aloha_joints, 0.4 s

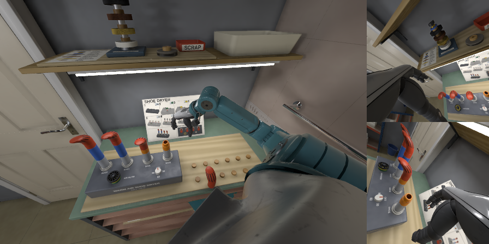R joints 10 56 1 127 55 -83 20, 407 -333 273, -1 2 -100, 98 21 0, 75, tips 15 2 124, 21 91 125, 4 92 126. L joints 147 -19 -80 26 -86 107 -132, 402 -79 731, 0 0 -100, -100 0 0, 96, tips 15 12 123, 21 -106 124, 4 -106 125. Torso joints 461. Base. Camera 90 -57 678, 57 -51 -64, -67 -74 0
[2.564, -0.338, -1.391, 0.459, -1.502, 1.865, -2.308, 1.00, 0.015, 0.012, 0.123, 0.021, -0.106, 0.124, 0.004, -0.106, 0.125, 0.180, 0.976, 0.020, 2.219, 0.962, -1.442, 0.344, 0.78, 0.015, 0.002, 0.124, 0.021, 0.091, 0.125, 0.004, 0.092, 0.126, 0.461, 0.000, 0.000, 0.000]

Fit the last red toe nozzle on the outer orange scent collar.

[2.563, -0.335, -1.391, 0.465, -1.502, 1.865, -2.305, 1.00, 0.015, 0.012, 0.123, 0.021, -0.106, 0.124, 0.004, -0.106, 0.125, -0.118, 0.864, 0.098, 2.428, 0.503, -1.612, 0.838, 0.78, 0.015, 0.002, 0.124, 0.021, 0.091, 0.125, 0.004, 0.092, 0.126, 0.461, 0.000, 0.000, 0.000]
